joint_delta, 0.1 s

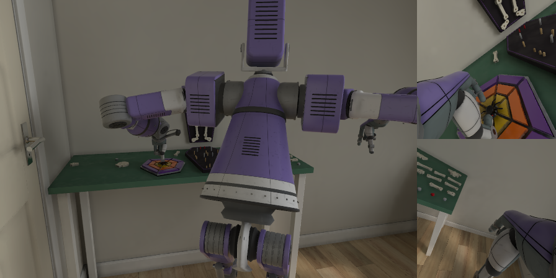R joints 117 113 -92 129 84 -51 8, 360 -406 161, 0 0 -100, 98 17 0, 72, tips 15 -12 123, 15 106 124, 6 44 74, -10 40 66. L joints 126 129 -125 133 35 -47 55, 268 471 37, 0 0 -100, -87 -49 0, 16, tips 17 -25 107, 17 -69 108, 6 -43 73, -10 -40 65. Torso joints 406. Base. Camera -877 -96 469, 93 27 -25, 29 -96 1

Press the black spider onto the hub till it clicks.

R500500499500500501500499t500500500i500500500m500500500r500500500 L498500503501503499499502t500502500i499498500m500500500r500500500 B500500500
